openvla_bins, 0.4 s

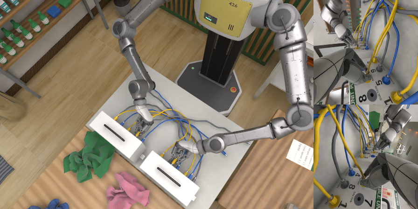R -89 142 1179, -45 83 34, 80 54 -27, 2, tips 16 37 135, 17 61 137, 7 49 68, -12 47 60. L 90 269 1118, -47 81 36, 77 58 -28, 1, tips 17 -39 135, 17 -63 136, 7 -49 68, -11 -47 60. Base. Camera 1252, -8 -35 -93

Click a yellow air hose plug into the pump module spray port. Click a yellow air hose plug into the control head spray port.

128 128 128 128 128 128 0 129 130 127 129 127 127 128 128 128 128 128 128 132 124 131 128 128 128 0 128 128 128 128 128 128 128 128 128 128 128 128 128 128 128
